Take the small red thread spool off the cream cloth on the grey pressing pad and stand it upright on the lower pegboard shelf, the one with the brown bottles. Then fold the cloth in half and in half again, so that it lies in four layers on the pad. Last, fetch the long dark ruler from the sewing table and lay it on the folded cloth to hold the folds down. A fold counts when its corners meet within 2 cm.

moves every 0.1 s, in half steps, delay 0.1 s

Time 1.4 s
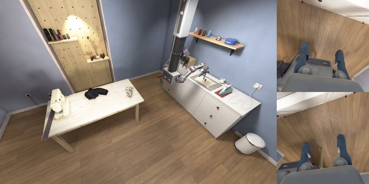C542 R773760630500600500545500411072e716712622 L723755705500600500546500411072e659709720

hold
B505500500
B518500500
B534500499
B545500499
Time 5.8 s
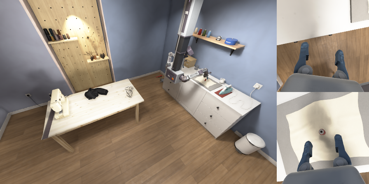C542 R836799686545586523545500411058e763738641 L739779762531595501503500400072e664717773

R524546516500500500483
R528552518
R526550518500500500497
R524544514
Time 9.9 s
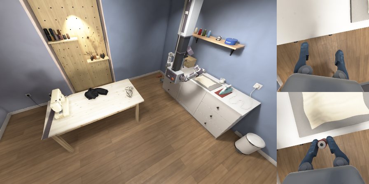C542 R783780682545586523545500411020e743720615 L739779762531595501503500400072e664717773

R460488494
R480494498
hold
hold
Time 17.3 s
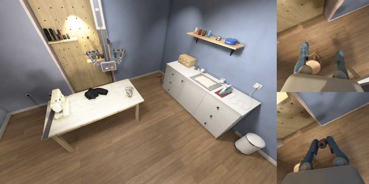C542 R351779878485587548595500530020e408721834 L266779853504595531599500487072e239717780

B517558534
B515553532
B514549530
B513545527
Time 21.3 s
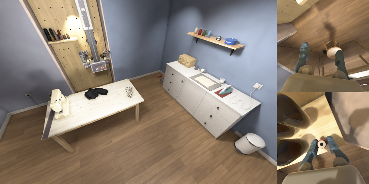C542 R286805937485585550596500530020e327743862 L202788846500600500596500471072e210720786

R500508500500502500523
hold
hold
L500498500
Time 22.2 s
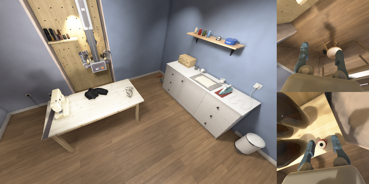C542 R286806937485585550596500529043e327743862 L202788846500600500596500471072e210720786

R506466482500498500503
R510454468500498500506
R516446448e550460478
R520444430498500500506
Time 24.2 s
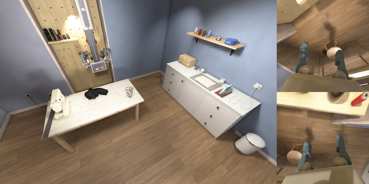C542 R276789893488598517560494580070e329724849 L202788846500600500596500471072e210720786

R462496456484460484500
R464496456484460484500
R466496458484462484500
R468498462484466486500
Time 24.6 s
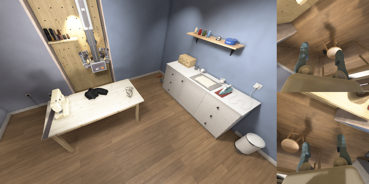C542 R271788887494600507542496590072e320722846 L202788846500600500596500471072e210720786

R476498472488476488500
R484498482492484492500
hold
R498500496
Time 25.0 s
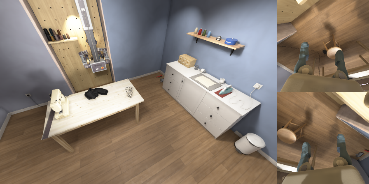C542 R268788882500600500530500596072e313722844 L202788846500600500596500471072e210720786

hold
hold
hold
B499499499
B498495498
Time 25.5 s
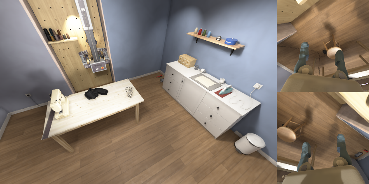C542 R267788882500600500529500596072e313722844 L202788846500600500596500471072e210720786

B496491495
B493485492
B491480489
B488475486
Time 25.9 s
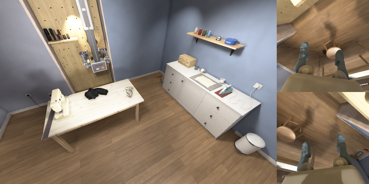C542 R274788882500600500530500595072e321722844 L208787848500600500595500470072e217720788

B486471483
B483467481
B481462479
B479458476
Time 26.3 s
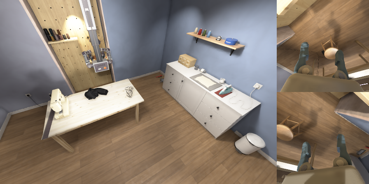C542 R294788883500600500535500594072e340722842 L226788852500600500594500465072e233720792

B478454474
B476451472
R500500500 B474447470
B471444468
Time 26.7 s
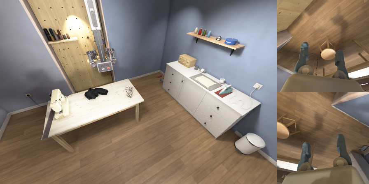C542 R324788883500600500542500591072e368722838 L254788857500600500591500458072e258720797

B470441466
B469439465
B468437464
B467435462
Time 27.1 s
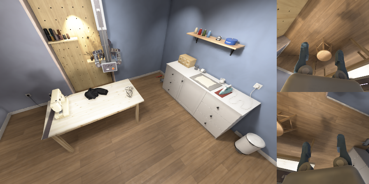C542 R364788879500600500551500586072e403722830 L291788860500600500586500449072e289720800

B466433461
B465432461
B464431461
B464431460
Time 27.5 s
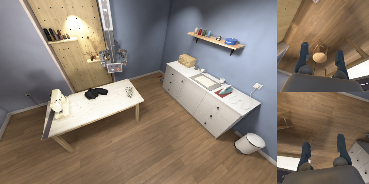C542 R407788870500600500560500580072e441722816 L333788859500600500580500440072e325720799

B464430460
B465431460
B465431461
B466433461
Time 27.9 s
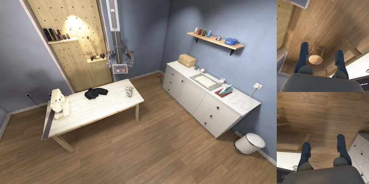C542 R451788855500600500569500572072e479722798 L376788853500600500572500431072e361720795

B466434462
B467435463
B468437465
B470440466
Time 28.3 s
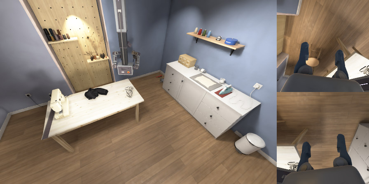C542 R490788837500600500577500564072e511722778 L416788843500600500564500424072e394720787

B471443467
B472445468
B474448470
B476452473
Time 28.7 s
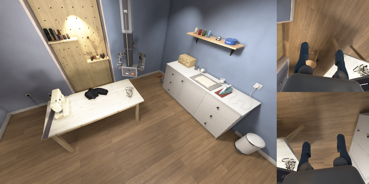C542 R522788818500600500582500557072e537722757 L449788831500600500557500418072e421720777

B478456475
B480460477
B483464479
B485468482
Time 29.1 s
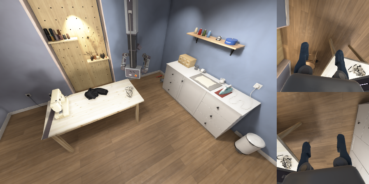C542 R546788801500600500586500551072e555722741 L473788820500600500551500414072e440720769

B487473485
B489478488
B492483490
B494487493
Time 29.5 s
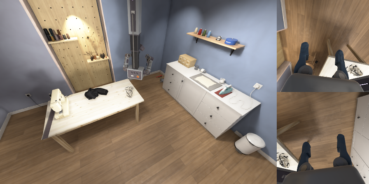C542 R559788791500600500588500547072e564722731 L487788812500600500547500412072e451720763

B497492496
B499497498
B501497498
B503493496
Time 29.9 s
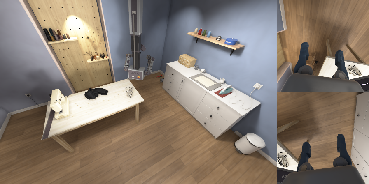C542 R562788788500600500589500546072e567722729 L491788810500600500546500411072e454720762

B505486493
B507481490
B509476487
B510471485
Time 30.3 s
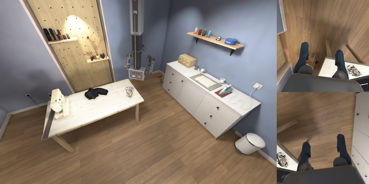C542 R570788787500600500590500544072e575722727 L499788811500600500544500410072e463720764

B512466483
B513462480
B515458478
B517453476
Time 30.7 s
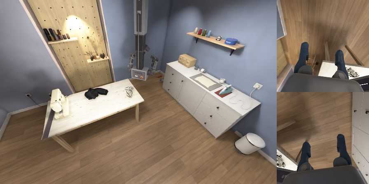C542 R590788783500600500592500539072e593722723 L521788811500600500539500408072e483720765

B518449474
B519446471
B520442469
B521439468
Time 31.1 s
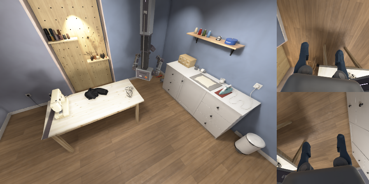C542 R620788776500600500595500532072e619722715 L553788809500600500532500405072e513720767

B522436467
B523434466
B524431465
B524430463
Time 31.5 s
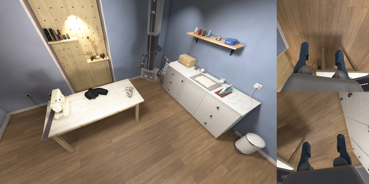C542 R656788763500600500597500522072e649722703 L592788803500600500523500403072e549720765

B524428462
B524427462
B525426462
B525426462
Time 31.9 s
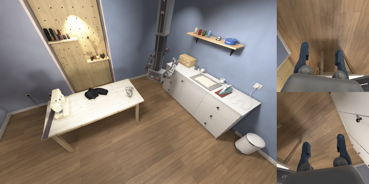C542 R694788745500600500599500512072e681722686 L635788791500600500512500401072e588720758

B525426462
B525427462
B525428462
B524429463
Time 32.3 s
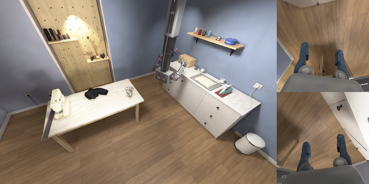C542 R731788723500600500600500501072e712722665 L677788775500600500501500400072e627720747

B524430464
B523432465
B523435465
B522438467
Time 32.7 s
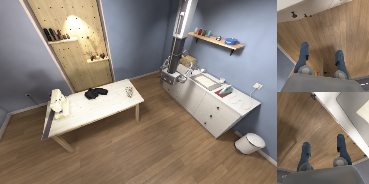C542 R763788698500600500600500490072e737722643 L715788756500600500491500400072e662720733

B521440469
B519443471
B518447472
B517451474
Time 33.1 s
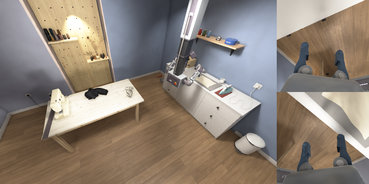C542 R791788671500600500598500480072e757722622 L749788733500600500481500402072e690720719

B516455476
B515459479
B513464481
B511469484
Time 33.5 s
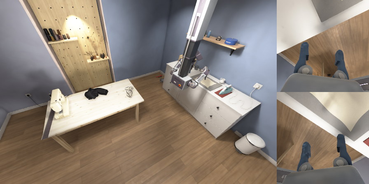C542 R806788655500600500597500475072e771722606 L768788719500600500475500403072e709720707

B510474486
B508479489
B505483491
B502489494
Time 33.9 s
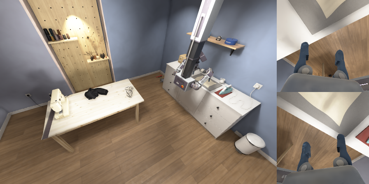C542 R815788643500600500596500471072e777722597 L780788709500600500471500404072e720720700

B500494497
hold
hold
hold
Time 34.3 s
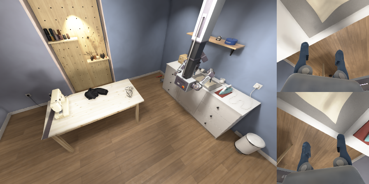C542 R816788641500600500595500470072e778722595 L781788707500600500471500404072e721720699

hold
R502504500500498500492 L504504498500502500491
R504508502500492500483 L508508496500508500483
R512520506500482500500 L522520492500518500500
R518532512500472500479 L534532486500528500474
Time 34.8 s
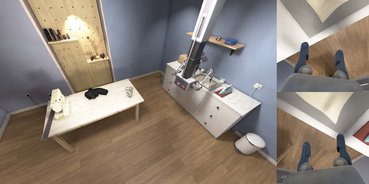C542 R817788641500600500596500472064e778723596 L782788706500600500469500405070e722721698

R526544516500462500500 L548544482500538500500
R530550518500454500486 L556550478500544500478
R530554518500452500500 L560554478500548500500
R532554518502450498486 L560556476500550498487
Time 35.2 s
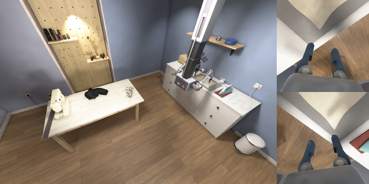C542 R821795643500600499600500493039e781727600 L789795704500600500450499413038e730727695

R532556518502450498500 L560558476500550498500
R532556518502450498500 L560558476500550498495
R530558518500452500500 L558558478500548498500
R528558516500456500500 L554558480500544498500
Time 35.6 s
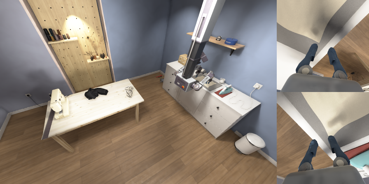C542 R826804646500600500598500520028e783733605 L799804700500600500428499430028e738736690

R522562514500466500500 L540562484500534498500
R516562510502476498500 L528564490500522500500
R508556506 L514558494
R504546502 L506546498
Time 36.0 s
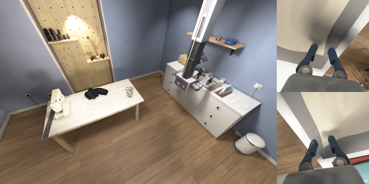C542 R829814648500600500592500538028e786739608 L805814698499600499417499444028e743745688

R502532500 L502530500502502498500
R500518500 L500518500
hold
L500504500
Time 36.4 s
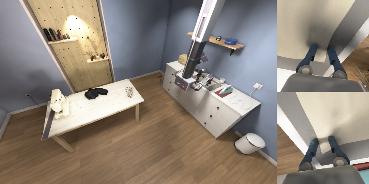C542 R829819649500600500592500539028e787740608 L806819697500600500416500446028e744746688

hold
hold
R502504502500500502493 L502504502498500500493
R506504502500500502486 L506504504498500500486
R508504504 L508504506
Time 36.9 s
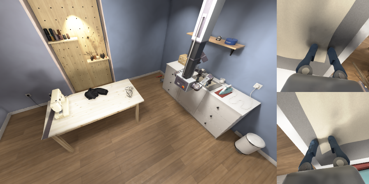C542 R830819649500600501592499539025e787741608 L806819698500600500416500446025e744746688

R508504504498500500484 L510504506500500502483
R506504502 L506504504
R508504502500500500495 L506504504500500500495
R510504504 L508504504500500500500
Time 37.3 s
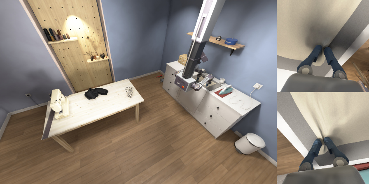C542 R831819649500600500592500539004e787742609 L808819699500600500416500446002e745749688

R510504504 L508504504500500500495
L506502504
hold
hold
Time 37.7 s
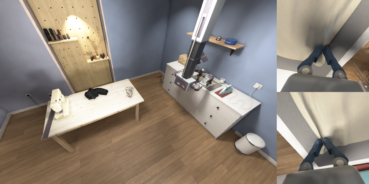C542 R832819650500600500592500539002e787744610 L809819699500600500416500446002e746750688

hold
hold
R500498500 L500500500
R498494498498498500500 L496494500500502500500
R492478496498496500500 L490478496500508500500
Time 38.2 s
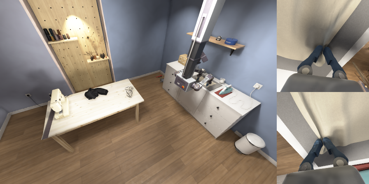C542 R832819650500600500592500539002e787744610 L809819699500600500416500446002e746750688

R484462492500492500500 L482460492500512500500
R470448486500492500500 L470446484500516500500
R458444478500490500500 L458442478500514500500
R444446472 L442446470500512500500
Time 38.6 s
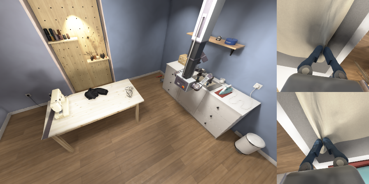C542 R830813648501600500590500543002e784736607 L806813698500600500413501451002e742741688

R432452468e480436442 L430452464
R424458464 L422456460
R420460460 L418460458e440430514
R420462460 L418462458
